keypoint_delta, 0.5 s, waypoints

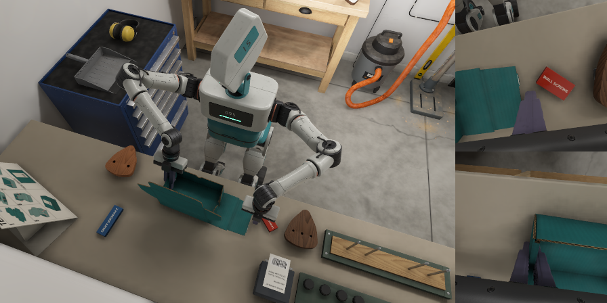R -223 1130 510, -14 92 -35, 93 0 -37, 9. L 147 1129 360, 0 100 0, 93 0 -37, 0. Base. Camera 1151, 2 85 52, 100 -3 0

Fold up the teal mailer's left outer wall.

R498504500508502499491502506 L498502502 B500500500
